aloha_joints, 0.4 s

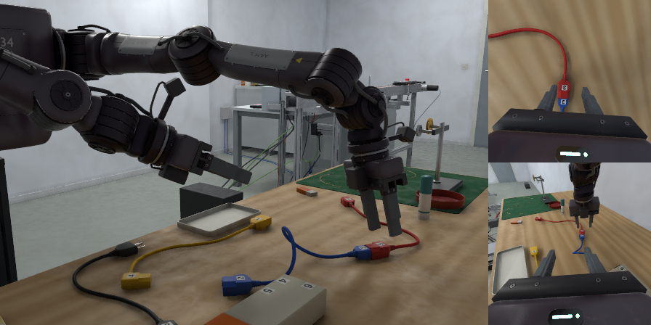R joints 106 9 -123 91 2 -7 -77, 551 215 159, 36 82 -43, 93 -36 10, 56. L joints 93 18 -137 18 -59 38 -12, 718 417 57, 23 7 -97, 87 -47 17, 48. Torso joints 652. Camera 1040 -294 332, -66 72 -21, 74 68 0
[1.616, 0.322, -2.389, 0.307, -1.027, 0.658, -0.215, 0.44, 1.846, 0.160, -2.147, 1.597, 0.035, -0.127, -1.336, 0.51, 0.652]

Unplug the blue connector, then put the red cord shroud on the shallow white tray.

[1.570, 0.324, -2.375, 0.300, -0.996, 0.636, -0.204, 0.44, 1.846, 0.160, -2.148, 1.597, 0.036, -0.128, -1.336, 0.51, 0.652]
